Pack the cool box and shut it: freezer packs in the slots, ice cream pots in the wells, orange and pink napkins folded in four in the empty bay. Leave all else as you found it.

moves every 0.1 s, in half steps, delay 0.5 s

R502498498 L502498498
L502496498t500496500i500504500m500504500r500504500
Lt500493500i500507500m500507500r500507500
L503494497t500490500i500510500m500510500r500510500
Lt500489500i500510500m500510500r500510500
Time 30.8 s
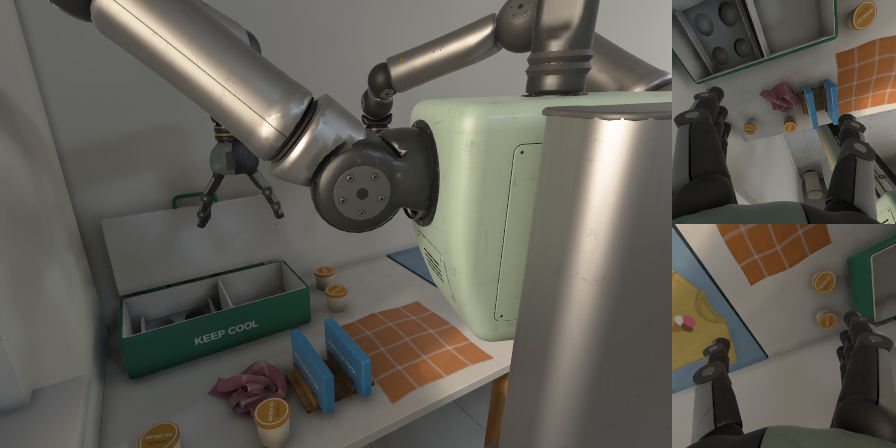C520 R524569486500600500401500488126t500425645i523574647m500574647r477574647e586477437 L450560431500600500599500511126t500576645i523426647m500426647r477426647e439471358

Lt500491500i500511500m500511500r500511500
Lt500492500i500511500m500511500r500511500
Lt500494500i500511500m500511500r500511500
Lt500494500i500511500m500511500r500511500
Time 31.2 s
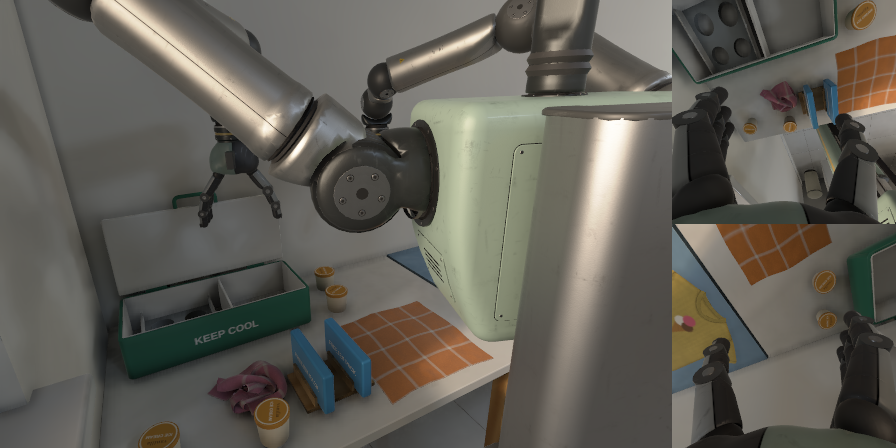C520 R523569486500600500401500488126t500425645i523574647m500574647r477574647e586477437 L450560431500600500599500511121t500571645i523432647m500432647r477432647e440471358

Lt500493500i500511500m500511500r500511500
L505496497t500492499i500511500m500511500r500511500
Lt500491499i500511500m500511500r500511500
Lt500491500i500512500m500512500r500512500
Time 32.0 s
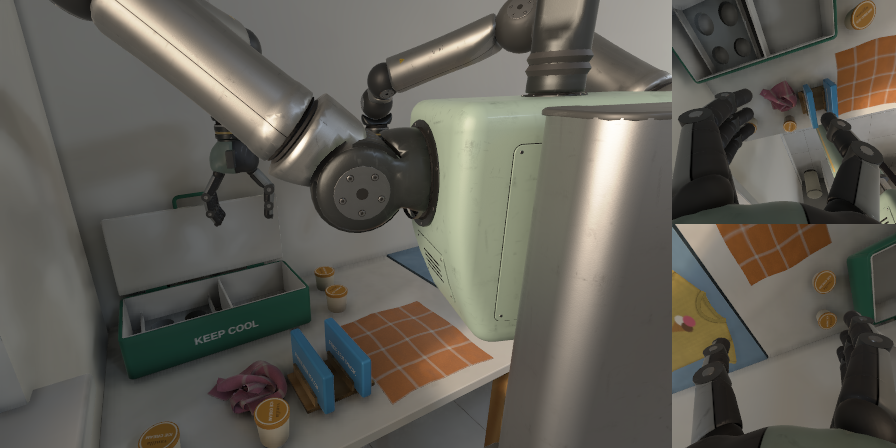C520 R523569486500600500401500488126t500425645i523574647m500574647r477574647e586477437 L451559431500600500599500511077t500553645i523458647m500458647r477458647e440471357

R503488497e498492502 L503488497t500489500e499490504
R503474497e496480501 L502474498t500497499i500503499m500503499r500503499e499476504
R502462498e496468501 L502462498t500490497i500507498m500507498r500507498e499464506
R504454499e496462499 L505454497t500498500i500501500m500501500r500501500e501458504
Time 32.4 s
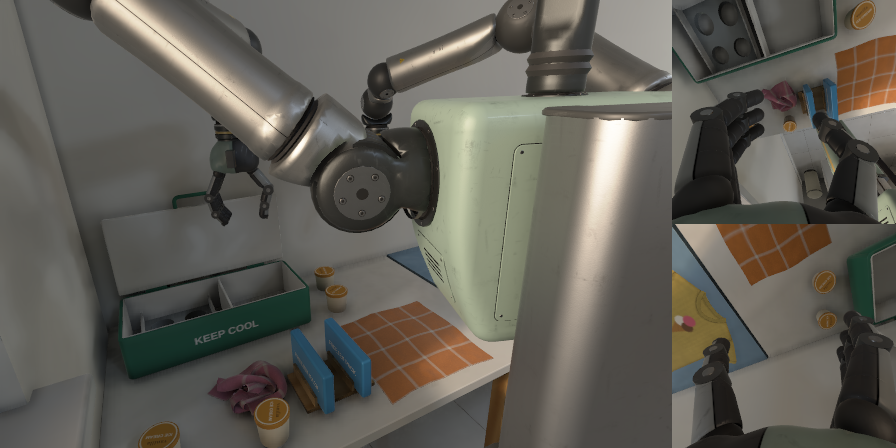C520 R524569486500600500401500488126t500425645i523574647m500574647r477574647e586477437 L451559431500600500599500511056t500542645i523469647m500469647r477469647e440471357

R505448497e497458497 L505446497t500497500i500501500m500501500r500501500e503454503
R503450497e495460497 L502450498t500491499i500503500m500503500r500503500e503456503
R502454498e494462499 L502454498t500499500i500498500m500498500r500498500e501458504
R502458498e496464501 L502458498e499460504
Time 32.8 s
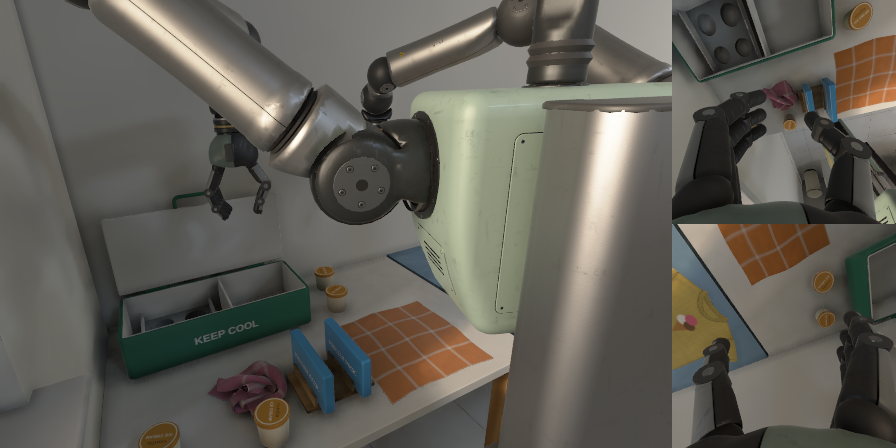C520 R523565486500600500401500488126t500425645i523574647m500574647r477574647e586475437 L450555431500600500599500511043t500534645i523472646m500472646r477472646e440468357

R502462498e495466503 L502460498t500503501e499462504
R502460498e496466501 L502460498e499462504
R503458497e496464501 L503460497e499462504
R503458497e496462501 L503458497e499460504
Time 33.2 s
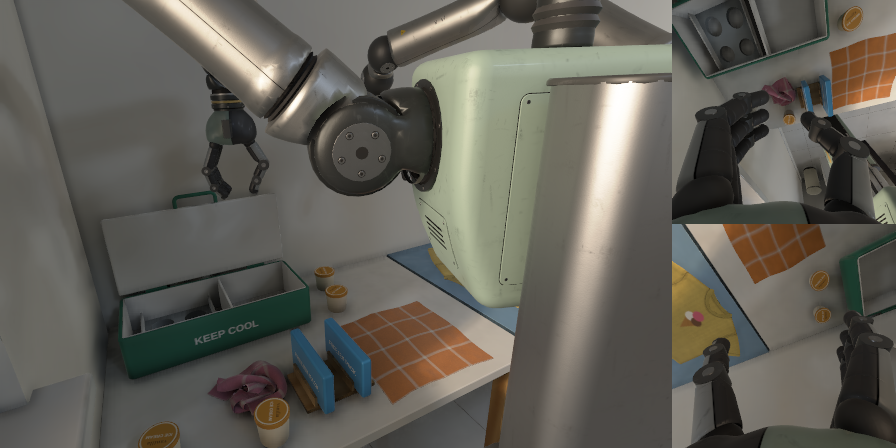C520 R524554486500600500401500488126t500425645i523574647m500574647r477574647e586465437 L451545431500600500599500511034t500527644i523475646m500475646r477475646e441459357

R505458497e496462501 L503458497e499458504
R505458497e496462501 L502458498e499458506
R502456498e496462501 L502456498e499458506
R502458498e494462501 L502456498e499458504
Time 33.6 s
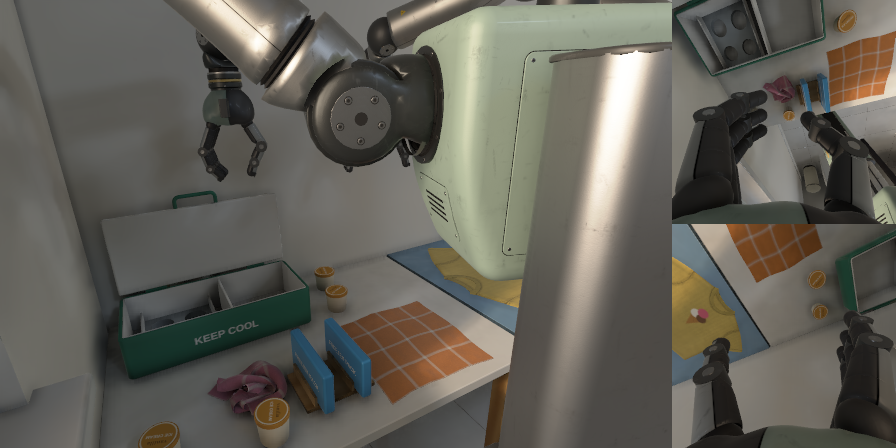C520 R523546486500600500401500488126t500425645i523574647m500574647r477574647e586456437 L451536431500600500599500511039t500529645i523472646m500472646r477472646e441450357

R503466497e495466503 L503464497e497462505
R503476497e495474505 L503474497e494470507
R503488497
hold
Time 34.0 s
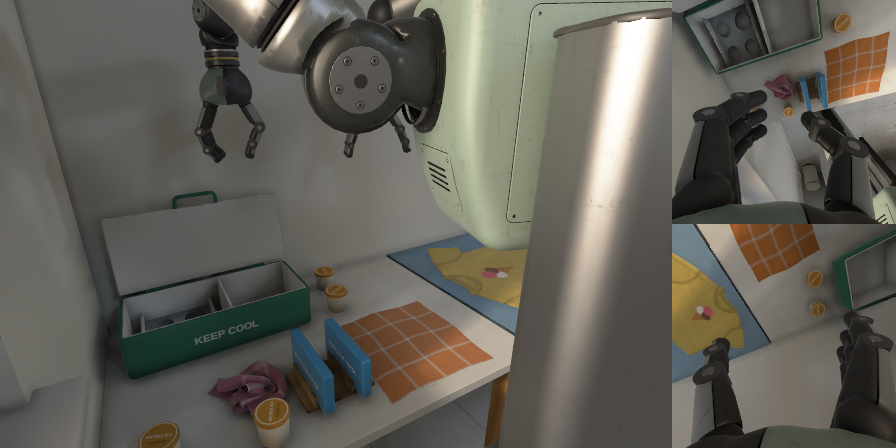C520 R524536486500600500401500488126t500425645i523574647m500574647r477574647e586447437 L451527431500600500599500511039t500529645i523472646m500472646r477472646e440441357

hold
hold
hold
B499500499
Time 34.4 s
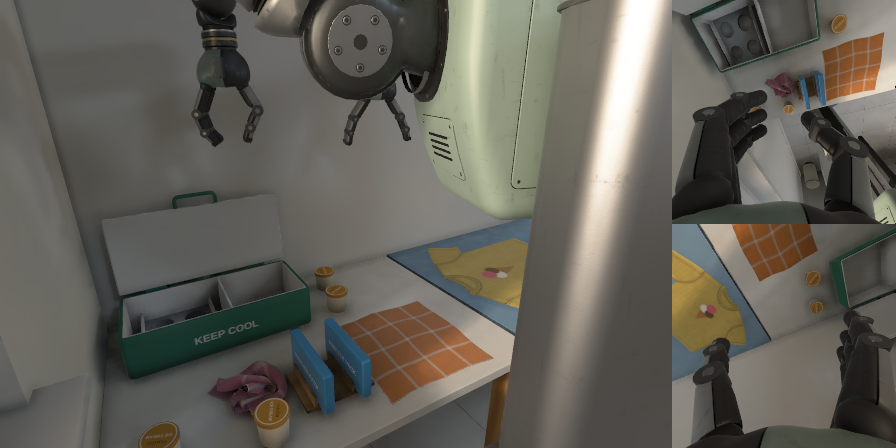C520 R524530486500600500401500488126t500425645i523574647m500574647r477574647e586439437 L451520431500600500599500511039t500529645i523472646m500472646r477472646e440433357

B494500491
B482499475
R505496495 B470499458
B461500445
B457500441
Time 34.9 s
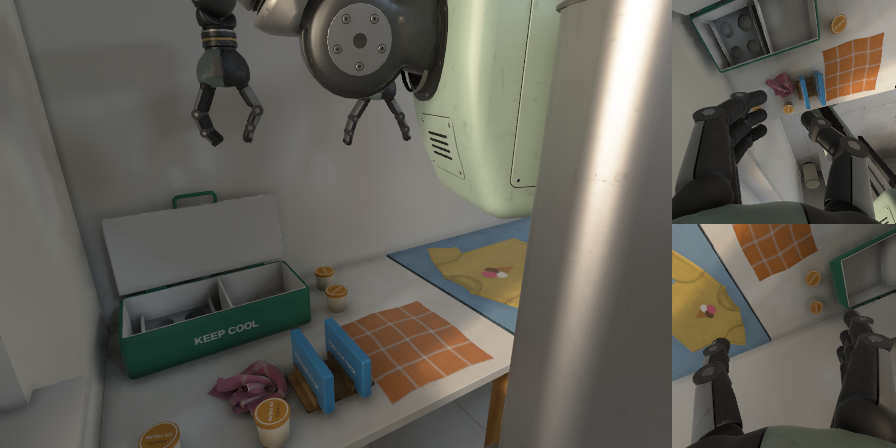C520 R523530486500600500401500488126t500425645i523574647m500574647r477574647e586439437 L450521431500600500599500511039t500529645i523472646m500472646r477472646e440433357

B459500445
B468499455
B481500472
B493500489
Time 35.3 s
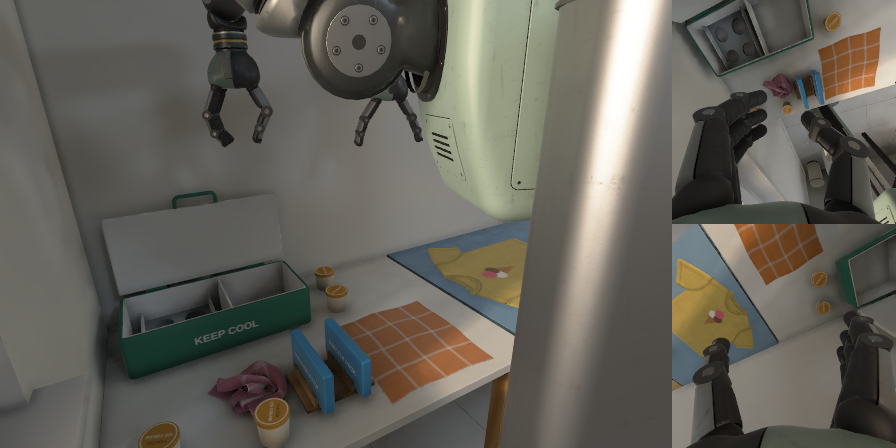C520 R533531483500600499400500495126t500425645i523574647m500574647r477574647e594438429 L457521434501600500600499504039t500529645i523472646m500472646r477472646e441433359

hold
L503500507
hold
hold
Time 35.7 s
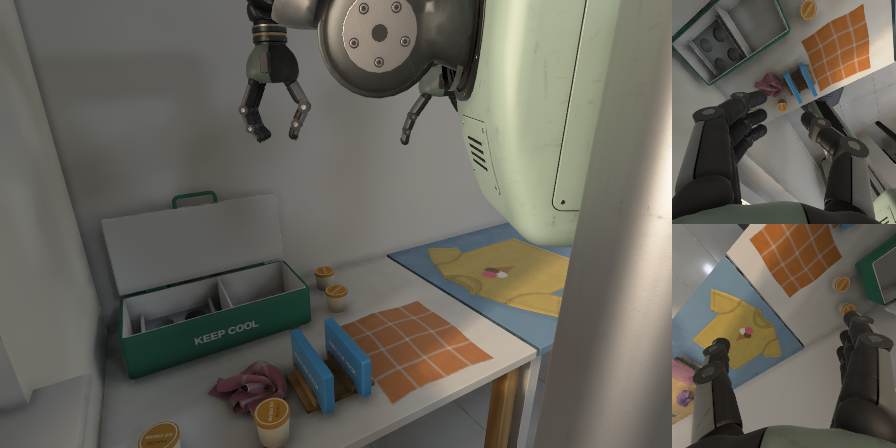C520 R558529466499600501401499511126t500425645i523574647m500574647r477574647e607439406 L474520429500600501599500487039t500529645i523472646m500472646r477472646e446432362

hold
hold
hold
hold
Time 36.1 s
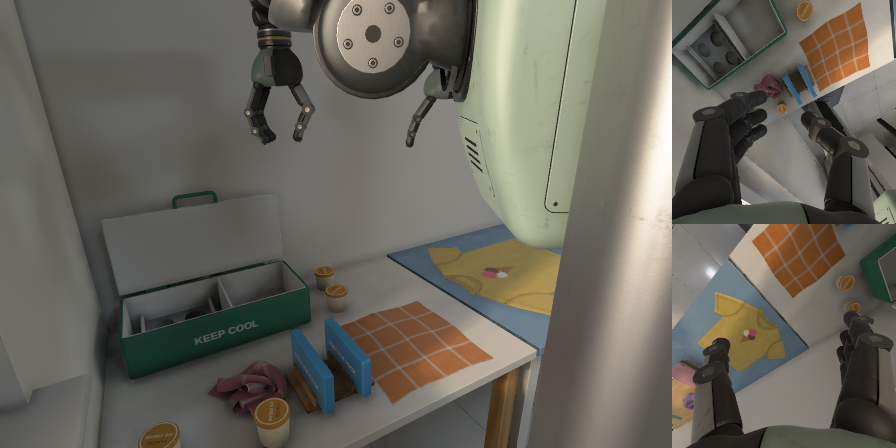C520 R559531468500600500401500513126t500425645i523574647m500574647r477574647e607439404 L474521433501600500599499486039t500529645i523472646m500472646r477472646e446432364

hold
B502499498
B510495490
B521489479
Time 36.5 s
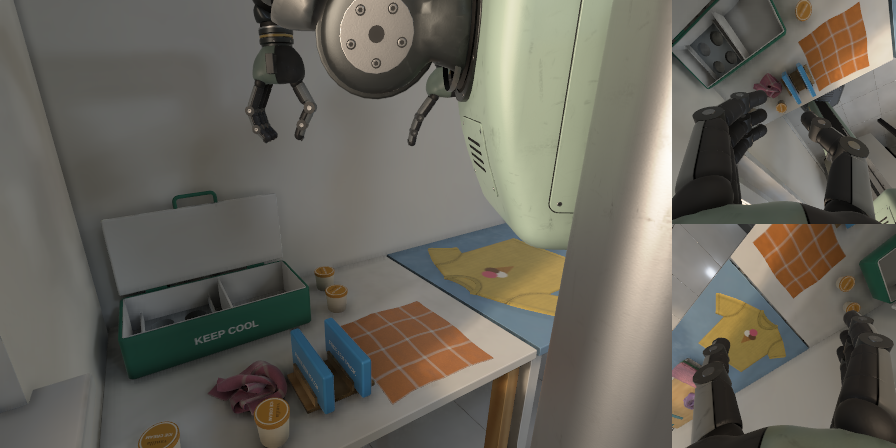C520 R560530466500600500401500513126t500425645i523574647m500574647r477574647e608438404 L475520431500600500599500486039t500529645i523472646m500472646r477472646e446432363

B529485471
B529485472
B520490482
hold
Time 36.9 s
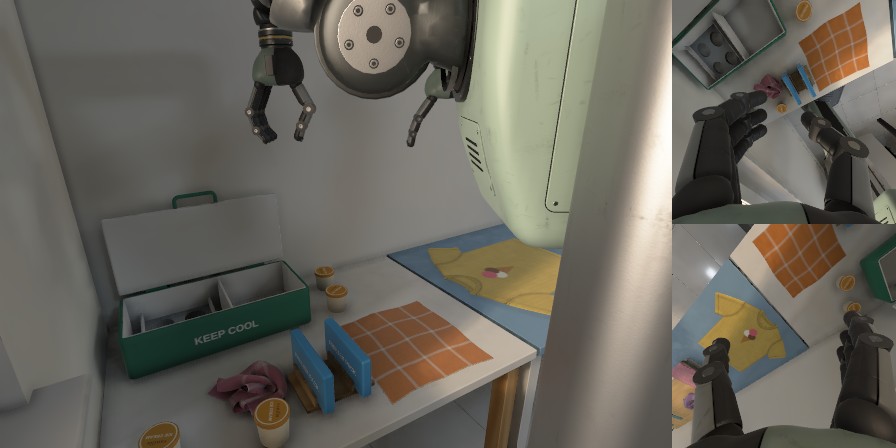C520 R560530467500600500401500514126t500425645i523574647m500574647r477574647e608439404 L475521432501600500599499485039t500529645i523472646m500472646r477472646e446432363

hold
hold
hold
hold
